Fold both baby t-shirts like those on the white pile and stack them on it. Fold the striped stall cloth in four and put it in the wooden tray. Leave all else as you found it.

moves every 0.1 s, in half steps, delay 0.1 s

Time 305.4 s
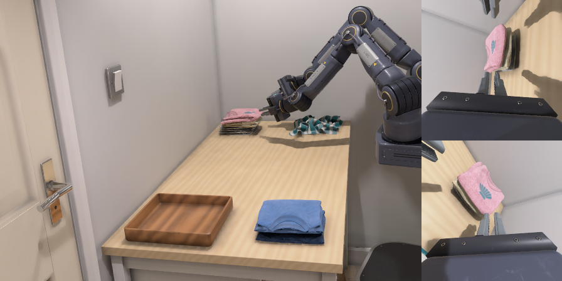C517 R557624808420551531474423559011e653536771 L544629773438532572536593490011e633552724

R490494506472516502500 L482500492
R488496506474516502500 L482500494
R488496508476516500500 L480500496502502500500
R486498506478516500494 L480502496502504502494
R486498506478516502500 L480500498
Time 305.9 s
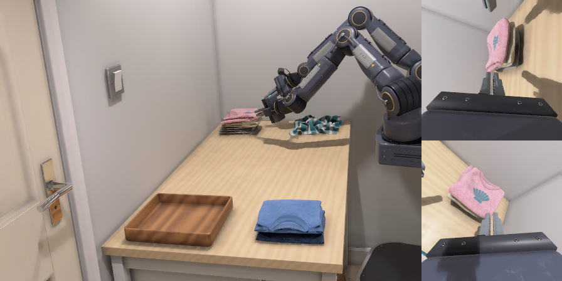C517 R553623810424558529485441579006e654537773 L539629771440530574535593490006e627554723

R486496508478516502500 L478500500
R488496510478516502500 L478502500502502500500
R486498508480514502500 L478502500
R484498508482514502500 L480502502502502502500
R484498510482516502500 L480502504500504502500
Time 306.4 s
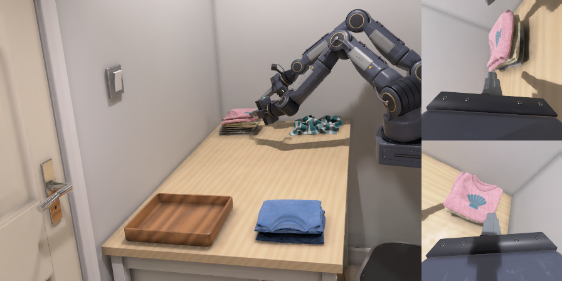C517 R549623813427563527499459591000e651540774 L532630772441529575534594490000e621556722

R480500516482516504500 L474504506500504502500
R476502522482516504500 L468506508502502502500
R472504530482516504500 L464510510502502502500
R468504532482516504500 L462514512502504502500
R466508536484518504500 L456516512502504502500
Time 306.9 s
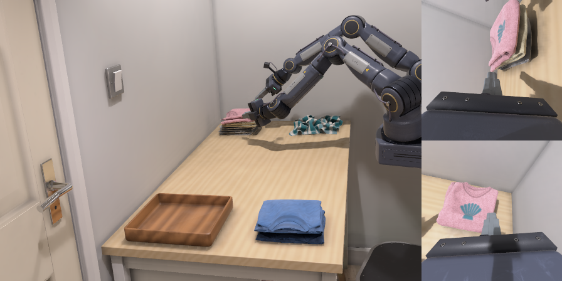C517 R543624819429565527514476596000e646546774 L524632774443527577532594490000e614562721

R464512538486516504500 L454516514502502502500e464548496
R464514536486514504500 L456516514502502502500
R468514532488512504500 L460516514502502502500
R472514526492510502500 L462514512
R478518518496506500500 L468514510
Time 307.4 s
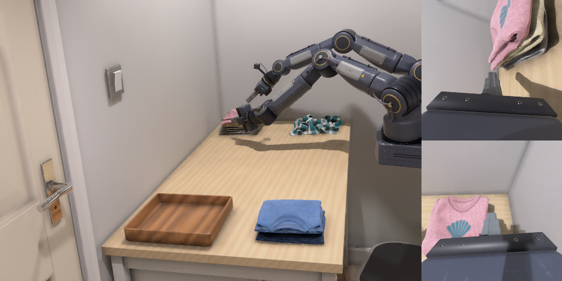C517 R533628829431567527528490595000e638561776 L512637779445525579530595491000e605573719

R484524510 L474512512
R488532506500500498500 L480508516
R492534504 L486506516
R496534502 L490504514
R498524498500500500500 L494504508
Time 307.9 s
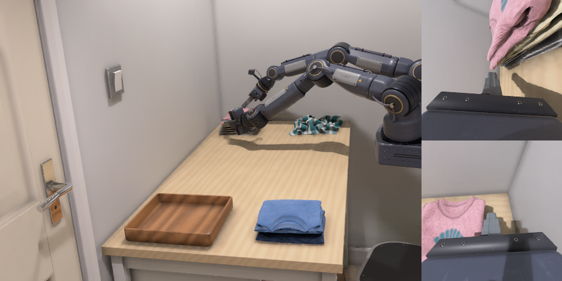C517 R528636832433569527530492595000e633574778 L505641783445525580530595491000e599581717

R500516498 L498500504500502500500
L500498502
hold
hold
hold
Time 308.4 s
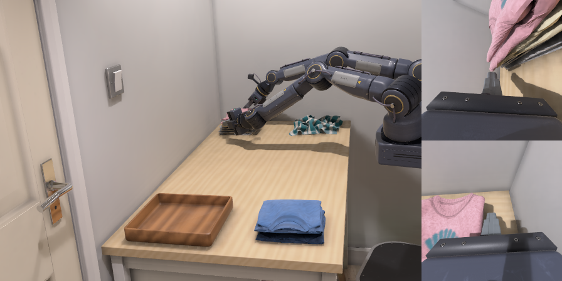C517 R527640832433569527531492595000e632578778 L503641785445525580530595491000e598584716

hold
hold
R504498498
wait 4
R504498496 L502498500
R502498494 L502498502
R502498494 L504498506
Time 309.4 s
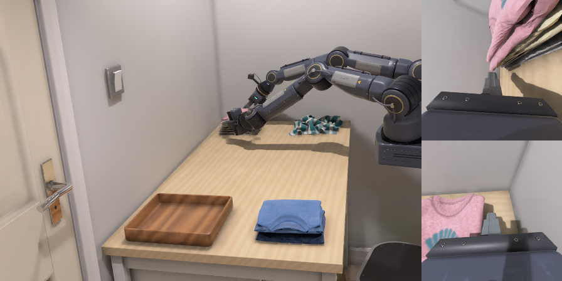C517 R527640832433569527530492595000e632577778 L503641785445525580530595491000e598584716

R502498492 L504498508
R502498490 L506498508
R500498490 L506498508
R500498492 L506498508
R500498490 L506498510
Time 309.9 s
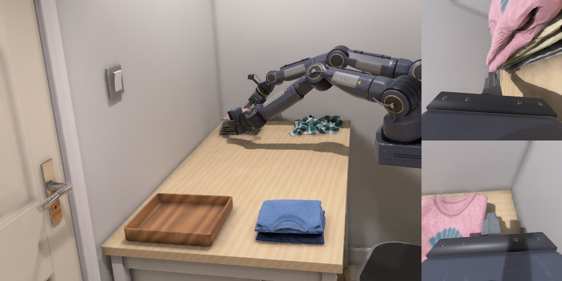C517 R527640830433569527531492595000e632577777 L504641787445525580530595491000e599584717

R502498490 L506498510
R500496492 L504498508
R500496492 L504498508502500500500
R502498492498502500500 L504498508
R502498494 L504498506
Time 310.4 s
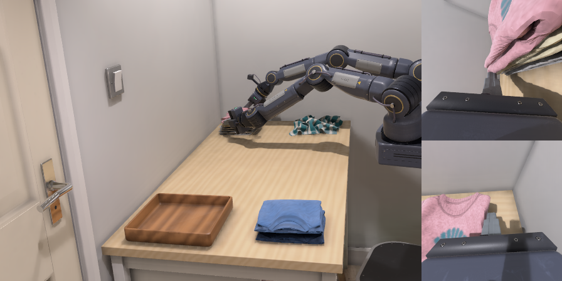C517 R526640828433569527530492595000e632576776 L505641790445524580530595491000e599585717

R502498494 L504498502
L504498502
hold
hold
hold
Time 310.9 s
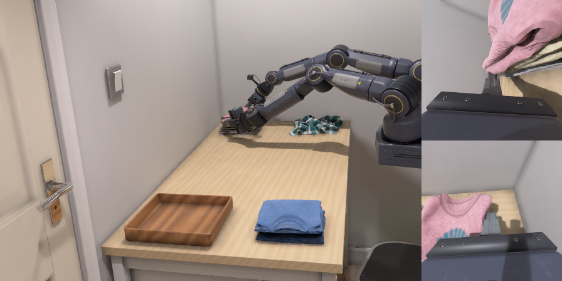C517 R526640828433569527531493595000e631576775 L505642791445524580530595492000e599586718

R504498502 L500498492
R506496506 L500496486
R508494512502498500500 L498496478500500502500
R510490516 L498496472
R512486514 L500496464500498500500
R512480506500500500510 L506490462498498500510
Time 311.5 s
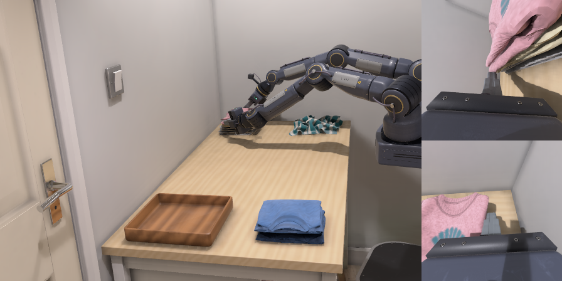C517 R527639830433569527531492595000e632575777 L505641787445524580529595492000e599584717

R516474498500500500507 L514484464498498498507
R520468494500500500509 L520484466498498496509
R524462492 L526480468498496494500e524462508
R528464492500500498512 L528478470496494492504
R528468490 L530480472496494492500
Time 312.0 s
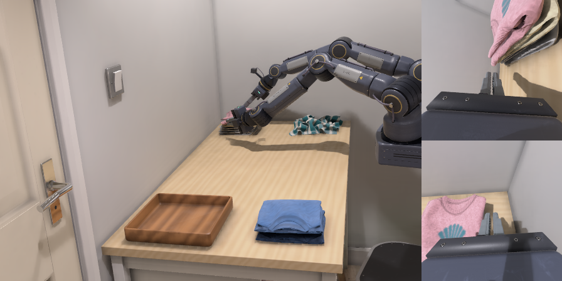C517 R531632831433569527531492595010e636566777 L508638777444527578532594491004e603574718

R528476490500500500503e512464488 L530482472496494492509
R530480488e514464490 L532484472494496492500
R530480486500500498503 L532482474494496492503
R532482484 L532482474494494492500
R534484480498500498503 L532484474494494490503
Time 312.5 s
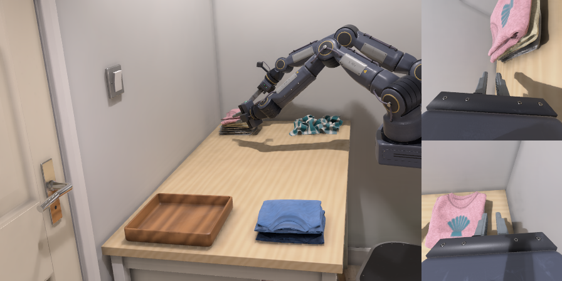C517 R539625828434570527530492595018e640554775 L517633770442535574540591488018e610561718

R536486478498500496500 L532484474494494490500
R536486476498500496503 L534484476494496488503
R536486474496500496500 L534486476492496488500
R538488472496500496503 L536484478492494488503
R540492470498498494500 L538484478492492488500
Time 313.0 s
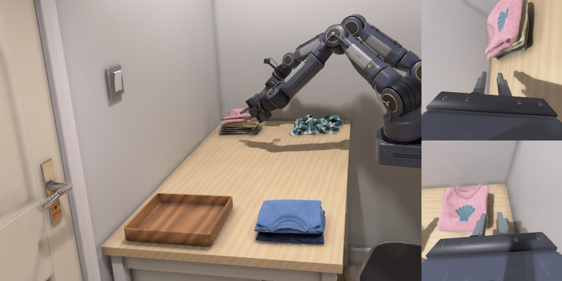C517 R548622822436572526530493595024e647543772 L525629763442545568549586485024e616549714

R542492470496498494500 L538486478492494488500
R538494472496500494500 L534488482492494488500e518466478
R532496476498500496503 L528490486494494488503e514472480
R524498482498500496500 L520492490496496492500
R514498488 L514494494496498496500
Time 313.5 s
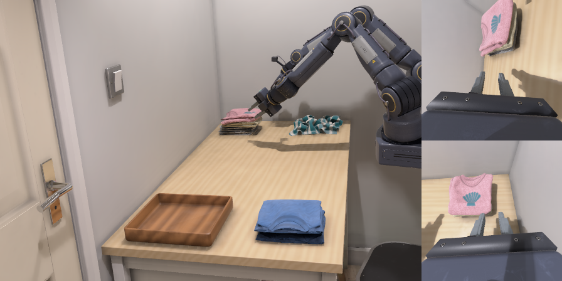C517 R558620815439576523529494595030e653535768 L534626758444556561560578483030e623538708

hold
R504498498
hold
hold
L500498500500502502500
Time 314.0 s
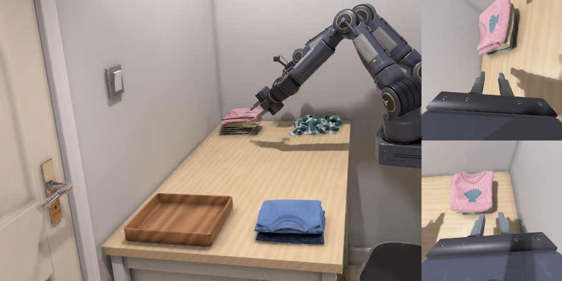C517 R560620813440577523529495596030e654534768 L536625758444558559561577482030e623537707

L496498500500506504500
L490500502498512508500
L486500504498516510500
L482502508498520514500
L480502510498522516500
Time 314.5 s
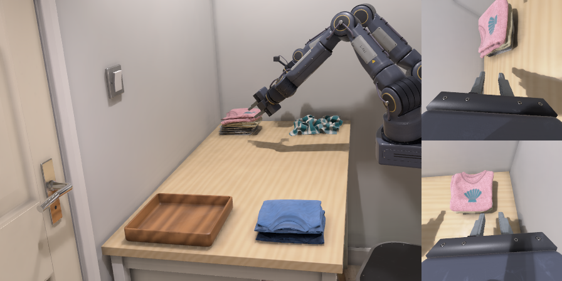C517 R560620813440577523529495596030e654534768 L533625759447556564554580475030e621538707

L478504514498522518500
L478504516498522516500
L478504518500520516500
L480506518502518514500
L480506520502516514500
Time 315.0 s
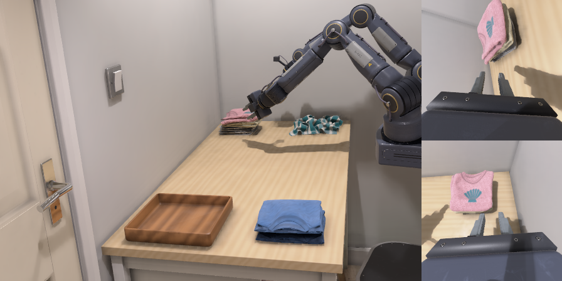C517 R560620813440576523529495596030e654534768 L527627763453549573535587465030e614546710

L478506522502516512500
L480508524502516512500
L480508522504514510500
L480508524504512508500
L480508526506510508500
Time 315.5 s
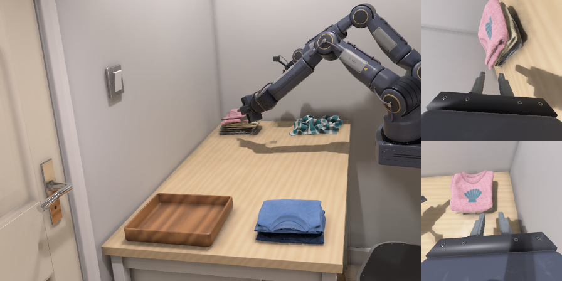C517 R560620813440576523529495596030e654534768 L521630770459543581521590463030e606555711

L480510530506510506500
L480512532506508504500e476550508
L482512538506508504500
L484514542504508504500
L486514538504506502500
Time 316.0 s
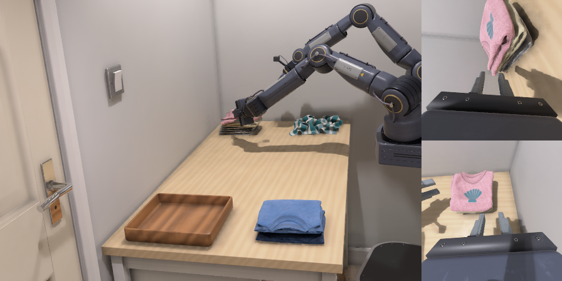C517 R560620813440576523529495596030e654534768 L515634780465537586513593466030e600567712

L490510534504506500500
L492506524504504500500
L496502512
L500500506
hold
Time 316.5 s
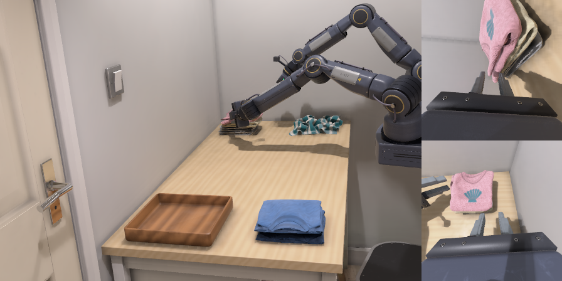C517 R560620813440577523529495596030e654534768 L513636787468534588512594468030e596576712

hold
hold
L500498502
L498498506
L498498510
L498498512
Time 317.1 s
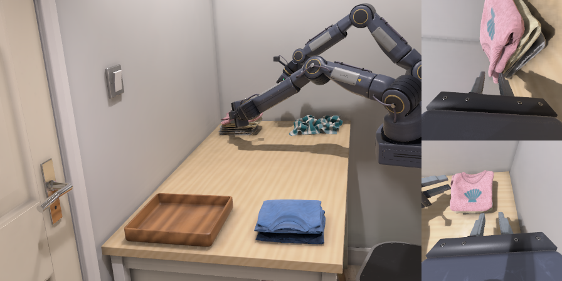C517 R560620813440577523529495596030e654534768 L512636788468534588512594468030e596577712

L498498514
L496498514
L496498514
L496498514
L496498516
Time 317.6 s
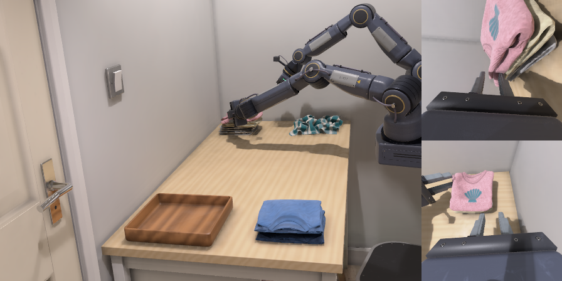C517 R560620813440577523529495596030e654534768 L511636792468534588512594468030e595581712

L496498518
L496498518
L494498516
L496498512502500500493
L500500508
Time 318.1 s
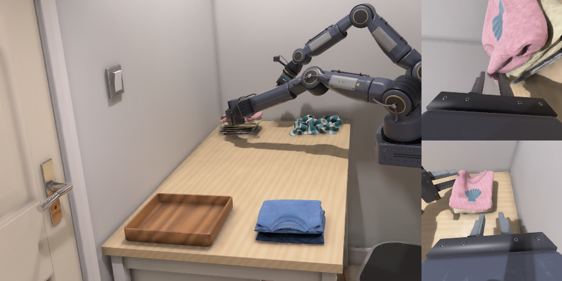C517 R560620813440577523529495596030e654534768 L509636797468534588512594468030e593587712

L500500504500500500478
hold
L502502498
hold
L502500498500500500495
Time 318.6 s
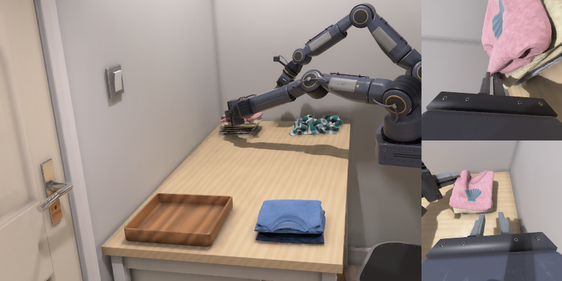C517 R560620813440576523529495596030e654534768 L508637798468534588512594468006e592590711

hold
L502500498
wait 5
L504498498
hold
hold
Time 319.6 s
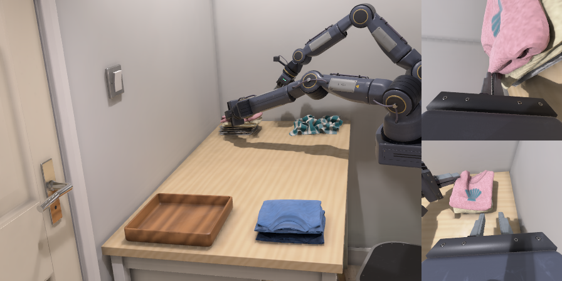C517 R560620813440577523529495596030e654534768 L508637799468534588512594468002e592591711

hold
L504498498
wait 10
L502496496
L502492494
L504488492
L504486492
L502484488
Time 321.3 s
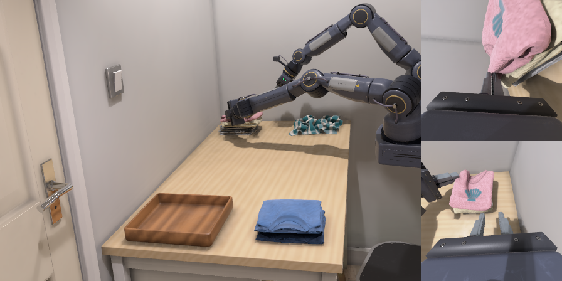C517 R560620813440577523529495596030e654534768 L508636798468534588512594468002e593589712

L502486486
L502492484
L500494484
L500496484
L502498482
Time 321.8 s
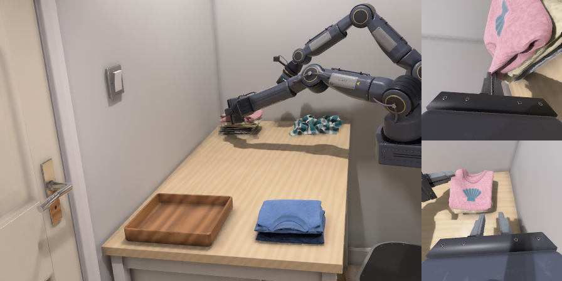C517 R560620813440577523529495596030e654534768 L508634795468534588512594468002e593585711

L502498480
L502498480
L500500480
L500500484
L500500486
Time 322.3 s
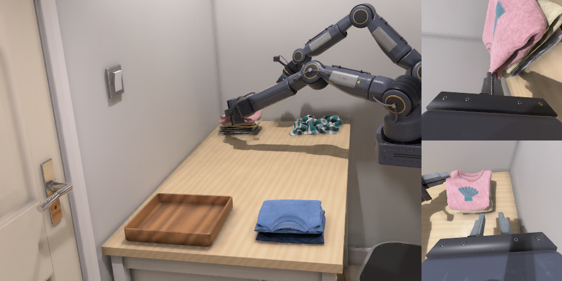C517 R560620813440576523529495596030e654534768 L508634790468534588512594468002e593581711

L502498492
L502498496
hold
hold
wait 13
L502498498502500502510
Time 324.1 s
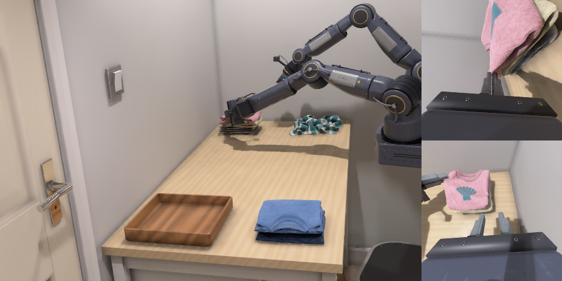C517 R560620813440577523529495596030e654534768 L508634788468534588512594468002e593581710

L502500498502500502517
L504500496
L504498492500500500520
L508494482
L512490468500500500509
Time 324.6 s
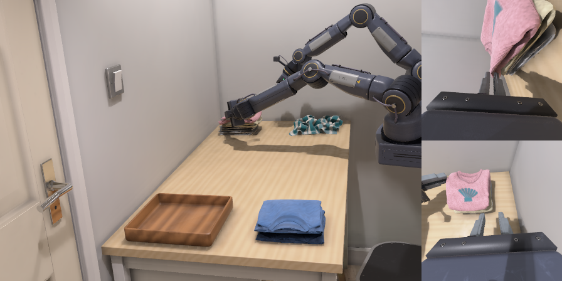C517 R560620813440577523529495596030e654534768 L508635787468534589511594468015e593580710

L518486456
L520482450
L522482452496496500500
L522482452492494498503
L524480454488490496500
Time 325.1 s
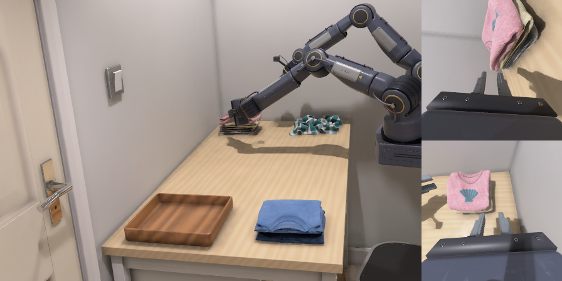C517 R560620813440577523529495596030e654534768 L512631776467534588512594468024e596568709

L526478456486486494500e538448508
L528478460484484492500
L528480462484484492503
L526482466486482492500
L528484470488482492500
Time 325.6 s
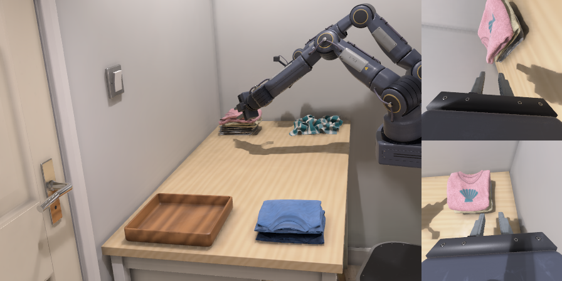C517 R560620813440577523529495596030e654534768 L519626765459547578522588458030e607553710

L530486476490484490500
L528488480490484488503
L526488482490484486500
L528488482492484486500
L528488482492484484500e532480500
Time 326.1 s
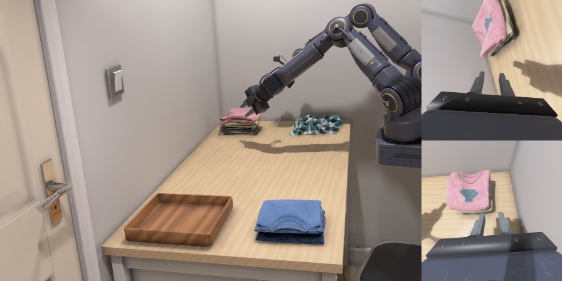C517 R560620813440577523529495596030e654534768 L526622759452559565537581454033e617542709

L528488484492484482503e534484504
L528490484492482480500
L528490484492480478500
L528490486492480478500
L526492486492478476503
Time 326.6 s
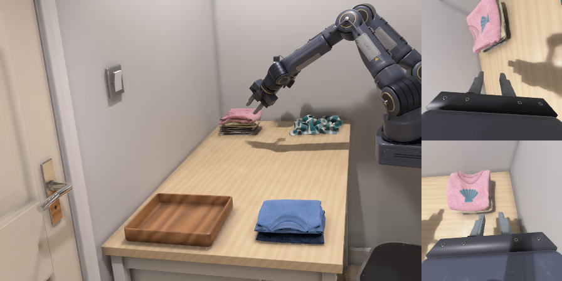C517 R560620813440577523529495596030e654534768 L533620754454572553558569457036e627537710

L526494488494478476500
L526494488494478476500
L524494490492478476500
L520496492494480480500
L514498494496486486500
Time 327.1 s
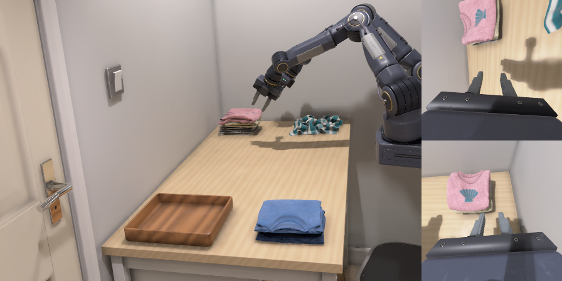C517 R560620813440576523529495596030e654534768 L540618751462584538579551467039e635540716

L508498494498492492500
L504500498500496496500
hold
hold
L502498498
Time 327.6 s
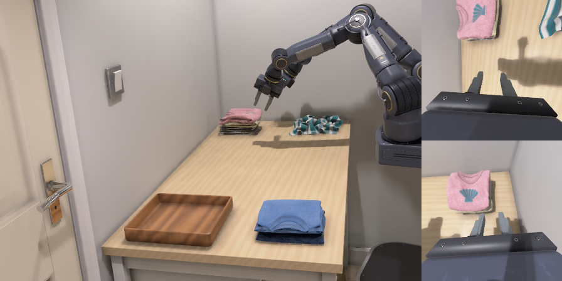C517 R560620813440577523529495596030e654534768 L542618751466588534585544472039e636542717

hold
R506498496 L504498500498502500500
R512498494498500498500 L506500502496506500500
R520498488498500496500 L512502506492512500500
R530500482496500494500 L516504508488518500497
R540500478496498494500 L522506512486522500500
R548500476496500492500 L526508514484524500500
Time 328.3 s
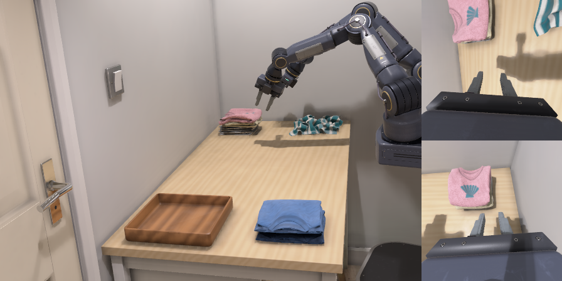C517 R564620811442578521529496596030e656532767 L544619752469590531582542462039e636543718

R548500474494500492500 L526510514484526500500
R548500472494500490500 L526512516486526498497
R548502472494500490500 L526512516486526498500
R548502470496500490500 L526512516486526498500
R548502470496500490500 L528512516486524498500
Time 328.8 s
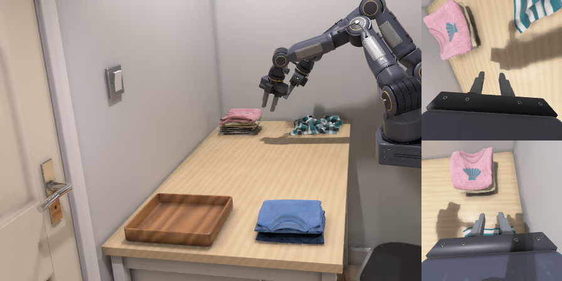C517 R577621804448584517528499596030e664526764 L551622756476594525570534438033e637545721

R548502468496498490500 L528512516486524498500
R550504468496498490500 L528512516488524498500
R550504468496500490500 L528514516488526496497
R548504468496500490500 L528516516490524496500
R550506466496500488497e516488476 L530516516490524496500
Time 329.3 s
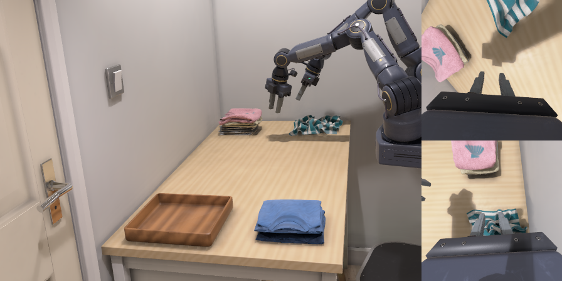C517 R590622796456589513528500596030e671521760 L558626761484597517554524419033e638548723

R552508464496500488500e514488474 L532514518488524496500
R554510460496500488500 L532516518488524496500
R560514456496500488500 L534518520490524496500
R562518454496500486500 L536518520490526496500
R560522452496500486500 L538520520488524494500
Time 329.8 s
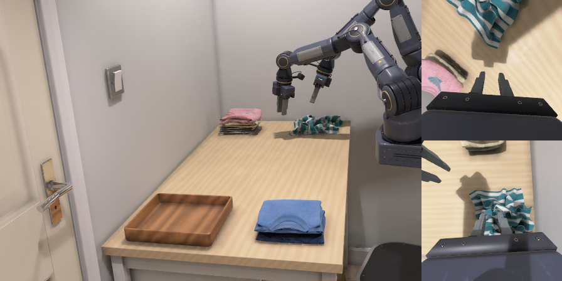C517 R605625786465593510528500596027e676517754 L567631767490599510534512407030e639552726

R556526454498500486500 L536522520490522494500
R550528458498500488500 L532522518492520494500
R544532462496500488500 L530524518494518494500
R534534470496500490500 L524528514494514496500
R524538476498500492500 L518530512496512496500
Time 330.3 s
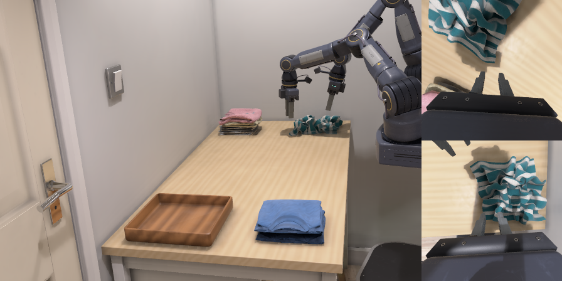C517 R619633774477597507528500596027e678515749 L576637773497600502515502401030e640557729

R516544482498500494500 L514534510500508496500
R510552486498500494500 L512538506500506498500
R508554490 L510540504
R504546492500500498500 L506536504500502500500
R502532496 L504524502
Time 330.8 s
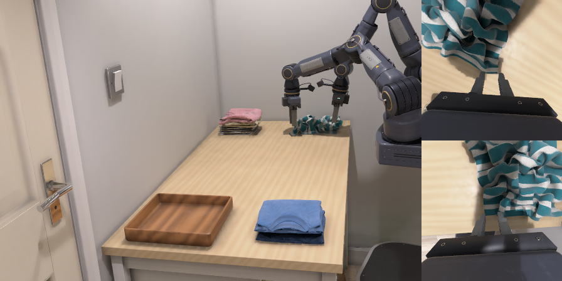C517 R623646770483598505528500596027e668520750 L580648776499600500507500400030e640563731

R502520498 L502514500
R502510498
hold
hold
hold
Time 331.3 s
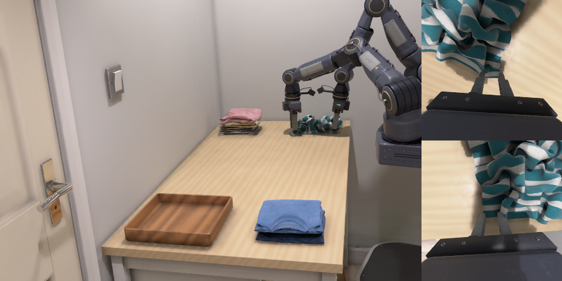C517 R624652770483598505528500596027e663523752 L580651776500600500507500400030e639565732

hold
hold
R498498498 L500500498
hold
hold
L500498498
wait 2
R502504500 L500504498
R502508500 L500508500
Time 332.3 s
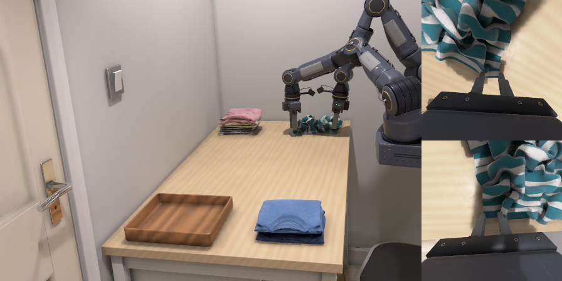C517 R623652770483598505528500596027e663523752 L580652776499600500507500400030e639566732

R500514502 L500516502500500498500
R500518502 L500518502
R502516500 L500516502
R502510500 L500510502502500500500
R502504500 L500504500
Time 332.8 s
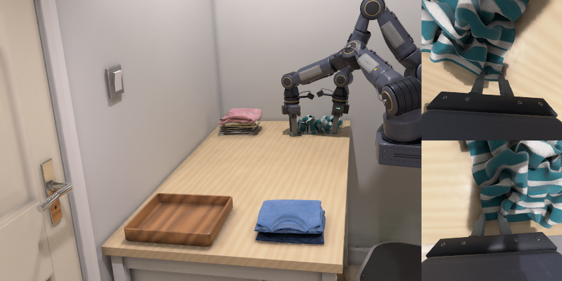C517 R623656770483598505528500596027e660525755 L579656777500600499507499400030e638568733

L502502498500500500497
L502500498500500500508
hold
hold
hold
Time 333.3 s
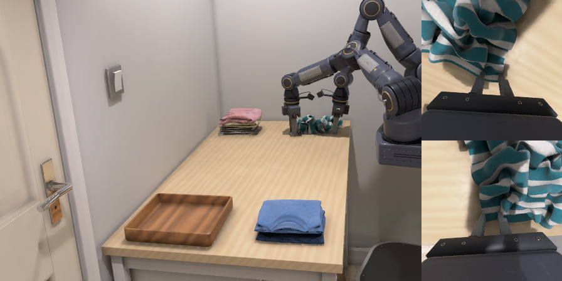C517 R623656771483598505528500596027e660526755 L579657777501600500507500400028e638569733

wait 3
R500500498
R500502498 L500502498
R500504498 L500504498
R502504498 L500506498
R502504498 L502506500
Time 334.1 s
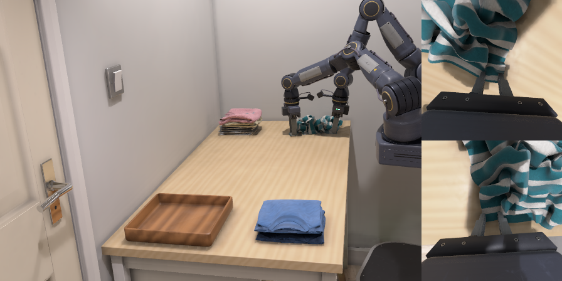C517 R623657771483598505528500596027e659526755 L579657777501600500507500400028e637569733

L502506498
L502506498
hold
hold
R500502498
R502502498498500498495 L500504498500500500496
